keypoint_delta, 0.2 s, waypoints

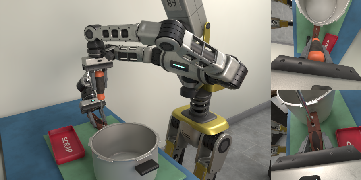R -178 489 891, 38 71 -59, -84 1 -54, 40. L -155 294 855, 0 100 0, -86 0 -51, 35. Base. Camera 611, -1 35 94, 100 3 0

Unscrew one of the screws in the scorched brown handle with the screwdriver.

R500499501492500493509500504 L500501501512500501489500499
